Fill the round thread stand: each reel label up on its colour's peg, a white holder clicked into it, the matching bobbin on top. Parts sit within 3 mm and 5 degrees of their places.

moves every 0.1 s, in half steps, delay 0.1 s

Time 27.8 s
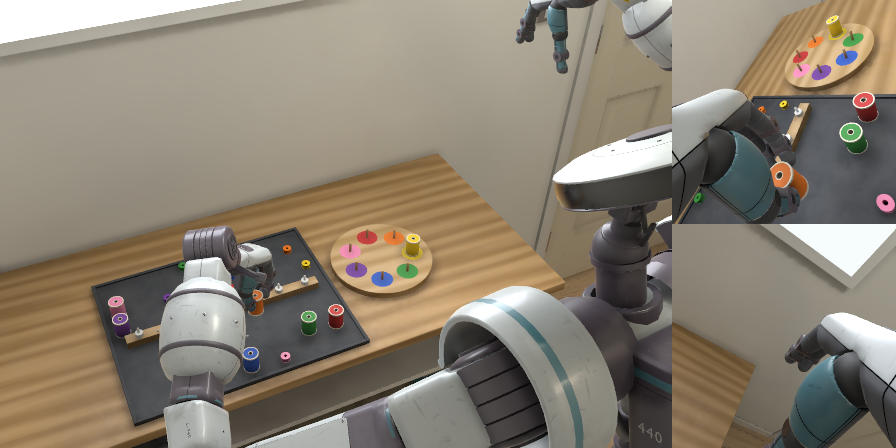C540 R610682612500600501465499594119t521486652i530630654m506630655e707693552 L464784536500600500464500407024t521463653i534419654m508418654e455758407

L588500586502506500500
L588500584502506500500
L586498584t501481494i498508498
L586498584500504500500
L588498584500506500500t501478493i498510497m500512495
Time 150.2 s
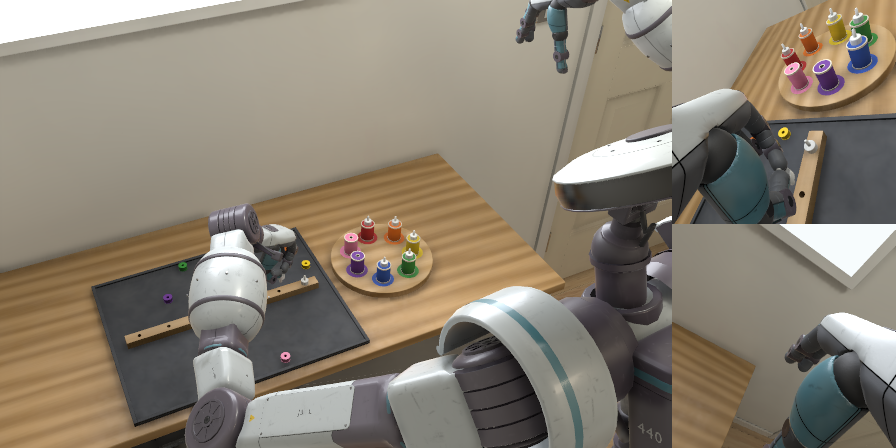C540 R610682612500600501465499593119t521486652i530630654m506630655e707693552 L472792564501600502451502413000t524452632i528431634m509445579e459756433

L580462566502504498500e524492568
L584476570
L584480572504504498500t501495498i500505497
L586482572
L586486572504502500500
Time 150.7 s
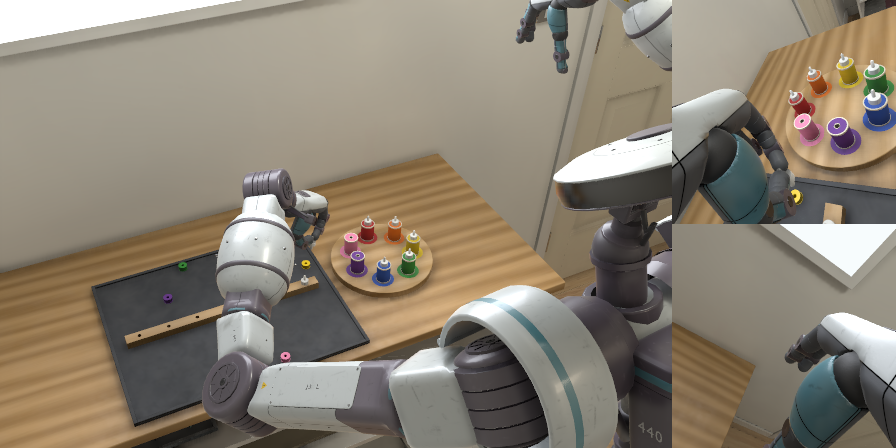C540 R610682613500600501465499594119t521486652i530630654m506630655e708693552 L492784581502600504448504415000t524452632i528432634m509444579e467754451

L584492570504504500500
L572514562
L558532548504504498500
L534544528
L512542510504502498500
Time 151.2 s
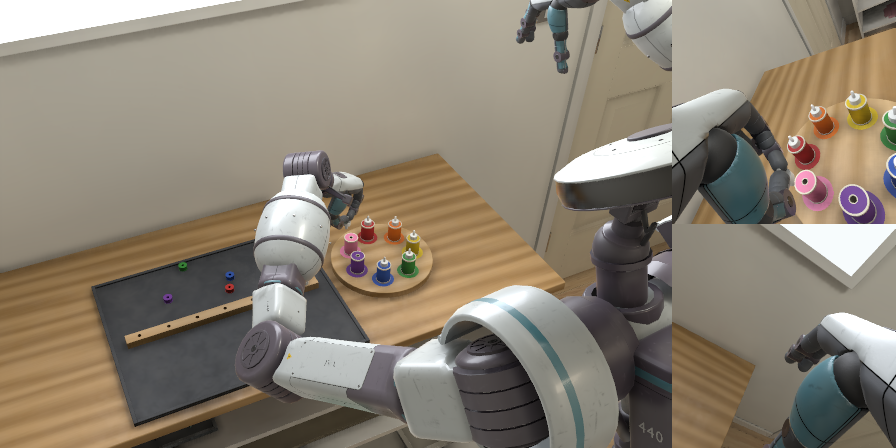C540 R610682613500600501465499594119t521486652i530630654m506630655e708693552 L511786597504600505445507416000t524452632i528432634m509444579e478756464

L500528500
hold
hold
hold
L498502498496500498500
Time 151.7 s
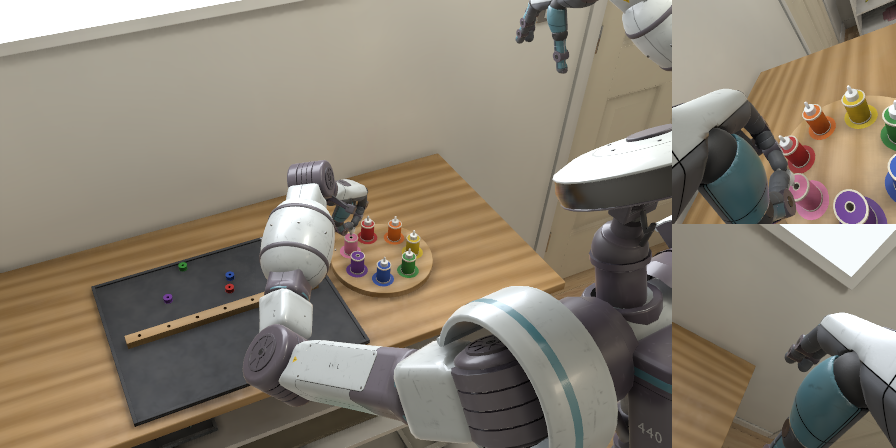C540 R610682612500600501465499593119t521486652i530630654m506630655e708693552 L512791597504600507445508417000t524452632i528432634m509444579e479758464

L498504498494500494500
L498506500
L498508502498500498500
L500506502
L502506502
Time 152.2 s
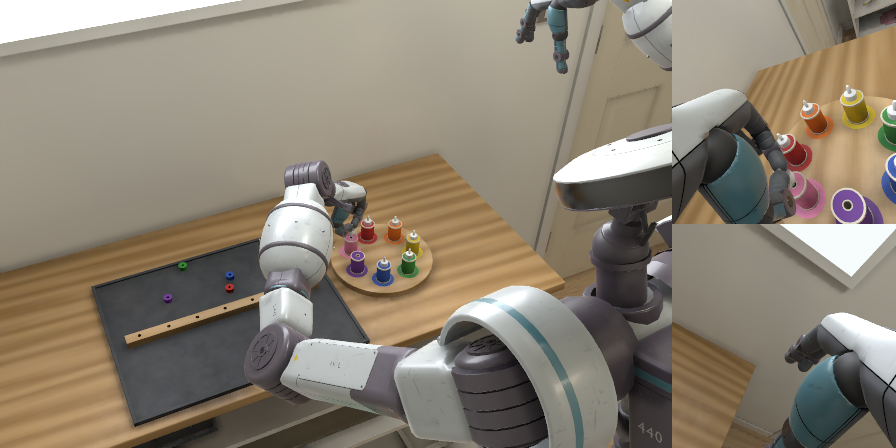C540 R610682612500600501465499593119t521486652i530630654m506630655e708693552 L511792597507600504445507417000t524452632i528432634m509444579e480757465

L502508502
L500508504t502494498i501505498
L500508502
L500510498
L500508498
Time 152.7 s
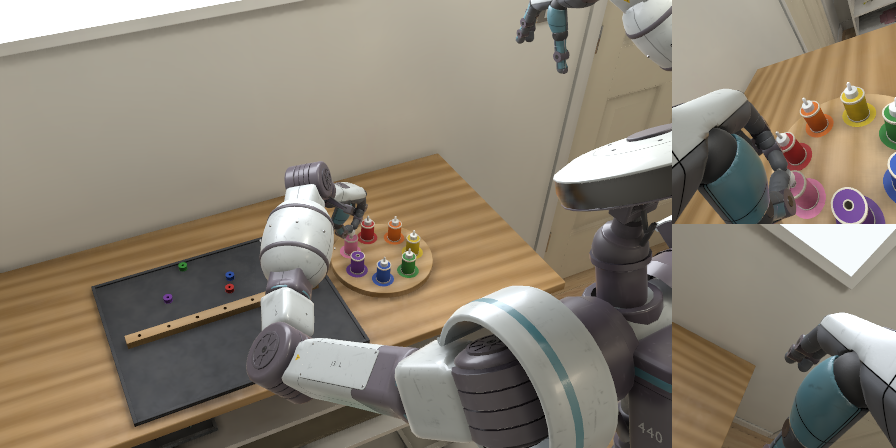C540 R610682612500600501465499593119t521486652i530630654m506630655e708693552 L512794598507600504445507417000t524452632i528432635m509444579e480758465

hold
hold
hold
L498510500
L498516500
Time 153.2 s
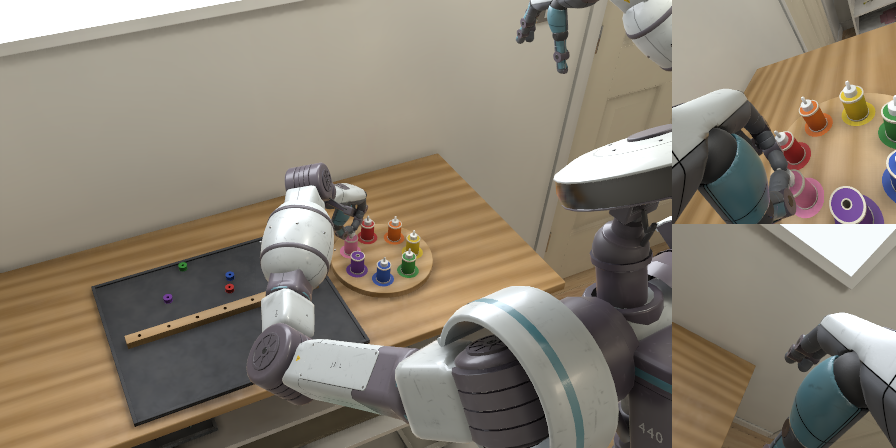C540 R610682612500600501465499593119t521486652i530630654m506630655e708693552 L512794598507600504445507417000t524452632i528432635m509444579e480758465

L500522498
L500524498
L500524500
L500528500
L500530500
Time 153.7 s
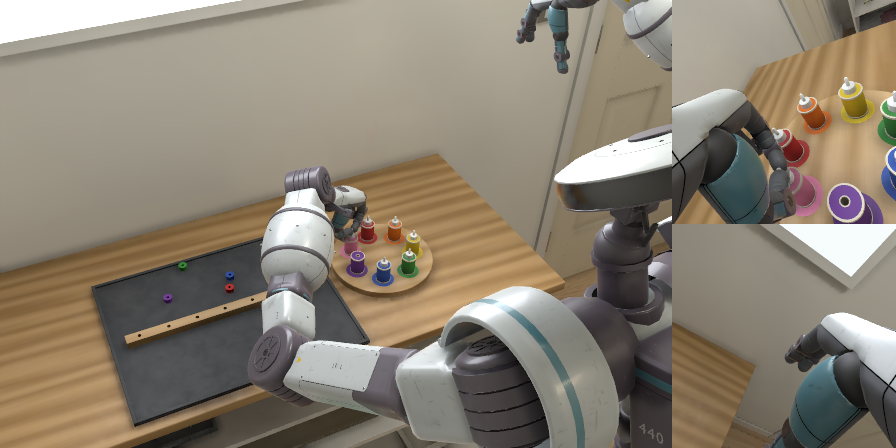C540 R610682612500600501465499593119t521486652i530630654m506630655e708693552 L512796598507600504445508417000t524452631i528432634m509444579e481759465

L500532500
hold
L500524498
L500516498
L500506498
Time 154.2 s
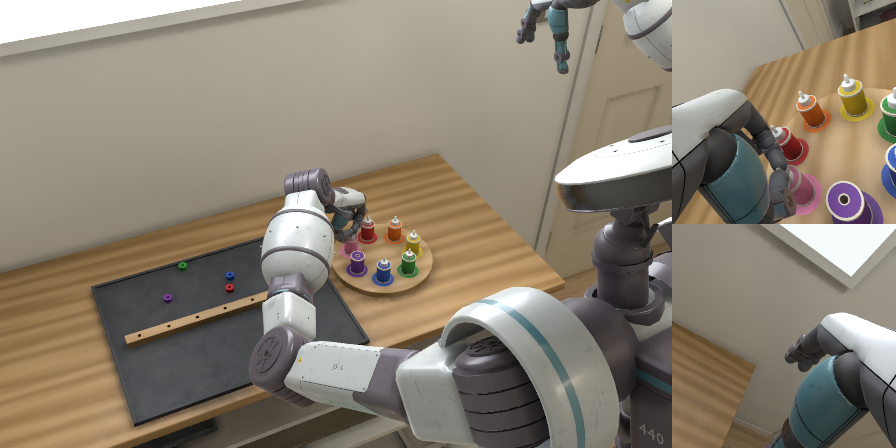C540 R610682612500600501465499594119t521486652i530630654m506630655e708693552 L511797598507600504445507417000t524452631i528432634m509444579e481759464

L500498500e492494500
L502490500
L502490498
L500492498
hold
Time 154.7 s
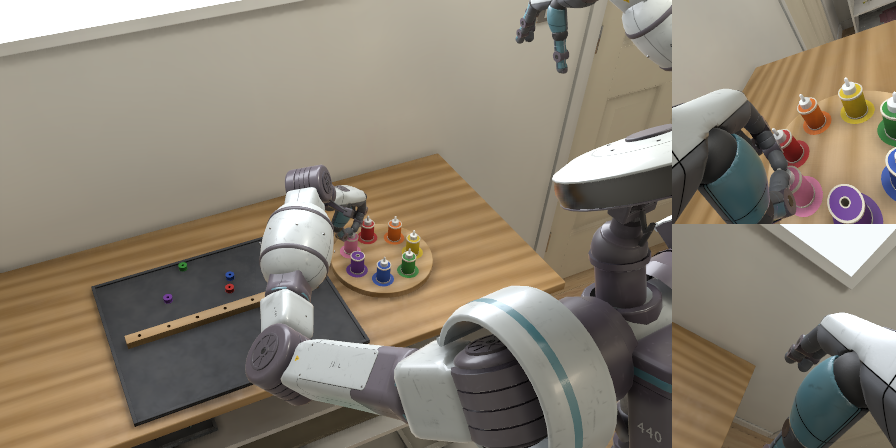C540 R610682612500600501465499593119t521486652i530630654m506630655e707693552 L512795597507600504445507417000t524452632i528432635m509444579e480758464

hold
L500506502
L500508500t501496498i501504498
L500506500t500499499i500502499
L500502500t500501500i500499500
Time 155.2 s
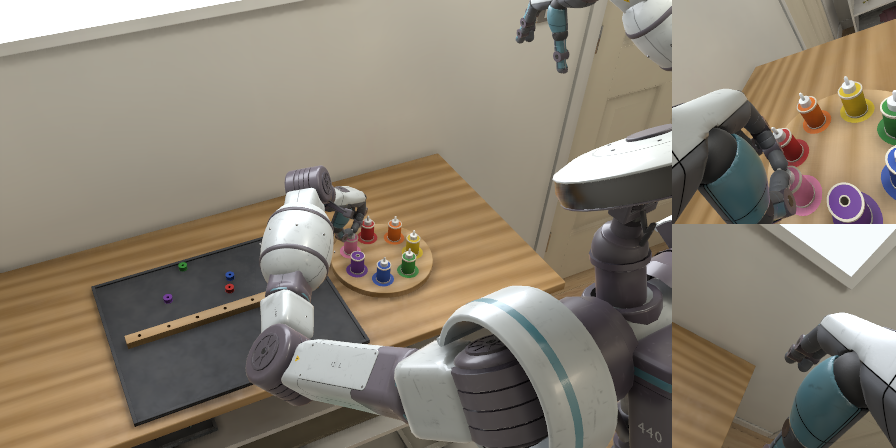C540 R610682612500600501465499593119t521486652i530630654m506630655e707693552 L511796597507600504445507417000t524452632i528432635m509444579e480758464

hold
Lt500501500i500499500
Li500499500
Lt501502500i500498500
hold
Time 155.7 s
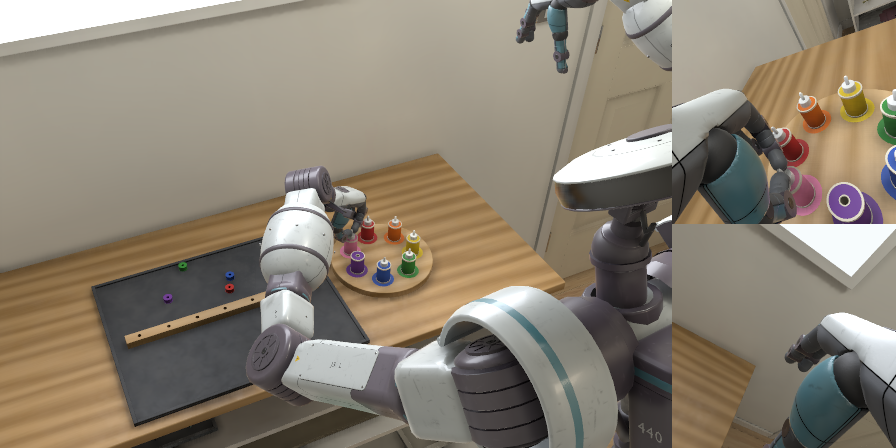C540 R610682612500600501465499593119t521486652i530630654m506630655e707693552 L511796598507600504445507417000t524454633i527429635m509444579e480758464

L500498500t500501500m500500501
L500480500m500501506
L496460496498500502500t500501500m500502509
L480450478498500504500i499499500m500502509
L458458456498500504500t500501501m500500507
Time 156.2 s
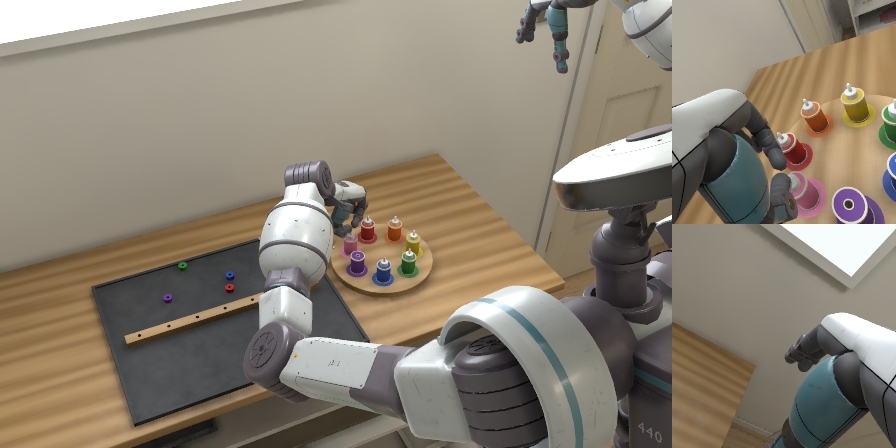C540 R610682613500600501465499593119t521486652i530630654m506630655e708693552 L510790596505600503445506417000t524456632i527428635m509446588e478756464

L436484436498500504500m500499505
L426508426m500500503
L424530420496500502500m500500502
L426534424
L434540432496500502500
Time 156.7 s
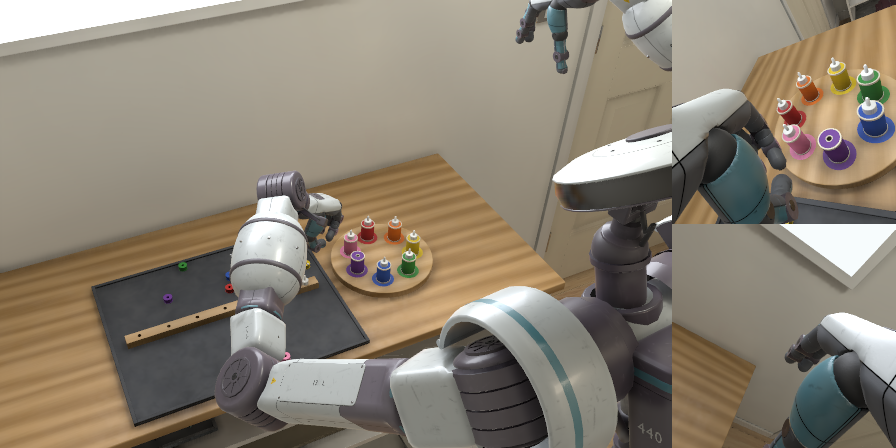C540 R610682612500600501464499593119t521486652i530630654m506630655e707693552 L492791578502600502445503416000t524456633i527427635m509446593e467758447

L444544442498500504500e474504440
L462544460498500504500
L480538478498500504500
L494524494
L498508500
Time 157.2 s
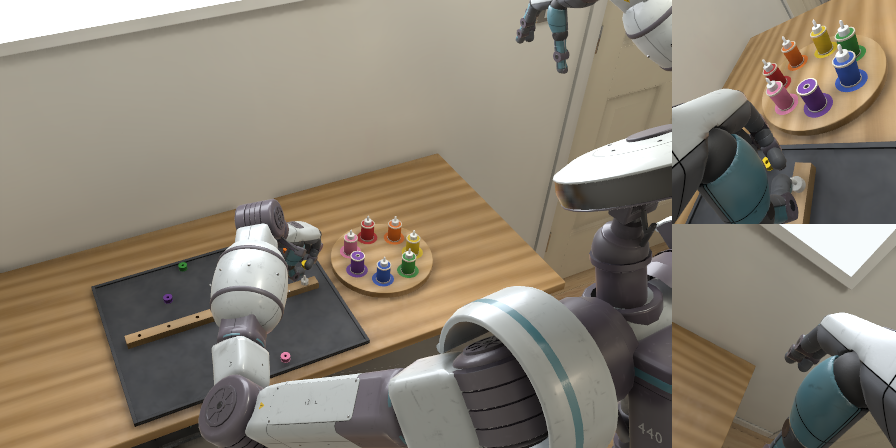C540 R610682612500600501465499594119t521486652i530630654m506630655e708693552 L483801569500600501445500416000t524456634i527427635m509446593e463759437

hold
hold
L502506498
L504514498
L504522500
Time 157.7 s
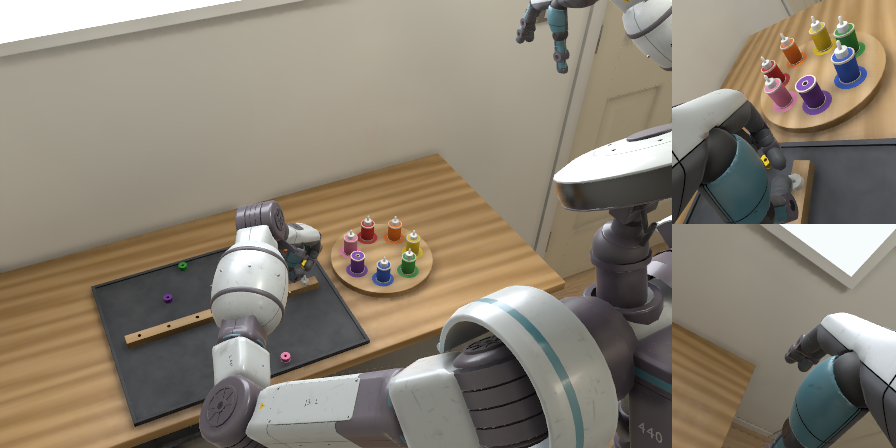C540 R610682612500600501465499593119t521486652i530630654m506630655e708693552 L484802569500600500445500416000t524456634i527427635m509446593e464760437

L502522500
L502520500
L500516500
hold
hold
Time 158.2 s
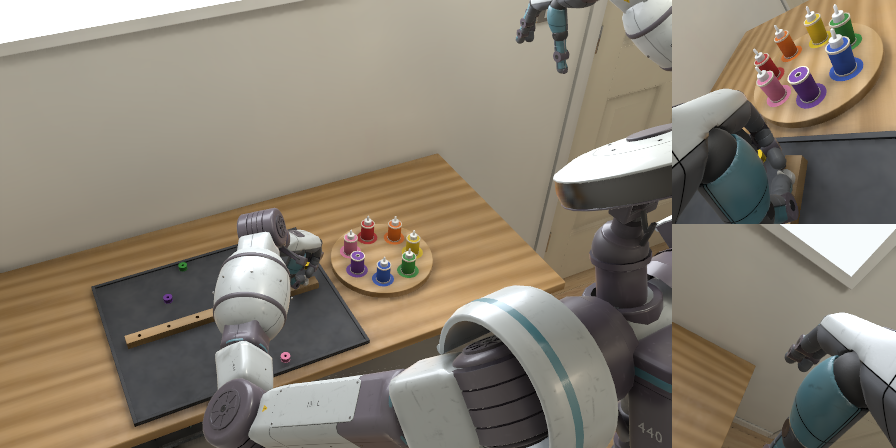C540 R610682612500600501465499593119t521486652i530630654m506630655e708693552 L484806569500600500445500416000t524456633i527427635m509446593e465761437

hold
L500502500t500496500i500503500
Lt500495500i501505500
Lt500499500
L500502500t500502500i500505500
Lt500498499i500501500m500500499
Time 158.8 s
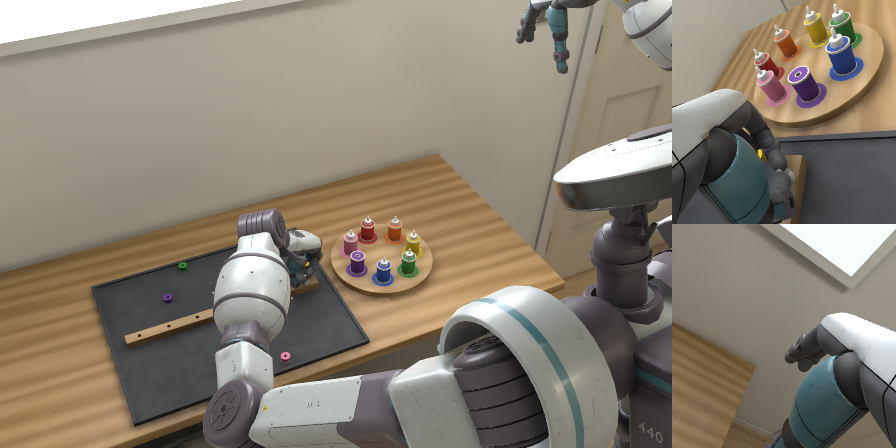C540 R610682612500600501465499593119t521486652i530630654m506630655e708693552 L484806569500600501445500416000t524454634i528431635m509446593e465761437

Lt501494497i500502498m500500497
Lt502491496i501503497m500501496
Lm500500496
Lt501494497i501505498m500500496
Lm500500496
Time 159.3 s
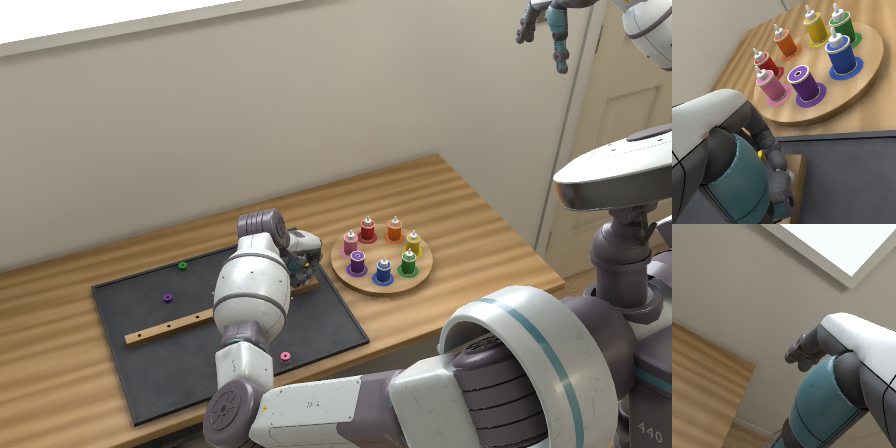C540 R610682612500600501465499593119t521486652i530630654m506630655e708693552 L484807569500600500445500416000t524452632i528432634m509446589e465761437

Lm500500496
Lm500500496
hold
L500488500m500500496
L500468500500500498500
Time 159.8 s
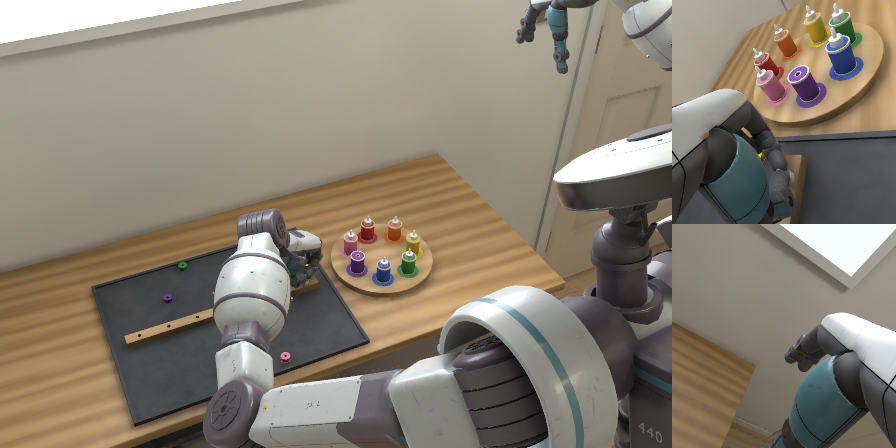C540 R610682612500600501465499593119t521486652i530630654m506630655e708693552 L484806569500600500445500416000t524452632i528432635m509446583e465761437

L506438502502500498500
L516416506504500498500m500499498
L538412514
L566424526502500498500
L592444536502502498500
